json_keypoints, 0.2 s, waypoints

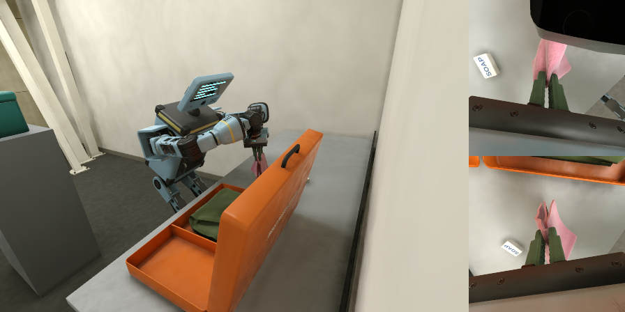R 574 -59 217, 6 12 -99, -94 -34 -10, 8. L 539 30 217, 13 -6 -99, -94 -33 -10, 8. Base. Camera 1069 -993 678, -52 76 -39, 84 54 -7
{"right": {"points": [567.5, -74.0, 335.9, 587.7, -54.4, 218.4, 561.2, -64.0, 215.7]}, "left": {"points": [523.3, 37.0, 335.4, 525.9, 25.3, 215.2, 551.7, 34.4, 218.0]}, "base": [0.0, 0.0, 0.000]}

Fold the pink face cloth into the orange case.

{"right": {"points": [567.8, -75.1, 335.7, 586.5, -55.8, 218.1, 563.0, -64.3, 215.7]}, "left": {"points": [523.6, 36.0, 335.4, 527.5, 25.0, 215.3, 550.5, 33.0, 217.8]}, "base": [7.7, -21.5, -0.017]}
